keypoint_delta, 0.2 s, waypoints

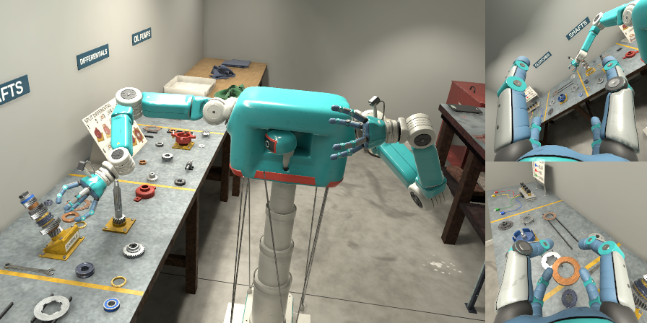R -474 689 1048, -59 45 -67, -32 64 70, 59, tips 0 -34 123, 33 0 123, 0 39 124, -39 0 124. L 269 391 1021, -98 14 12, 10 -12 99, 126, tips 0 73 123, 73 0 123, 0 -73 123, -73 0 123. Base. Camera 957, 3 43 90, 100 -6 0

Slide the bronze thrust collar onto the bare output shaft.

R500500499495510511505491490t500500500i501500500m500460483r540500483 L500501499500499499500499499 B453500500
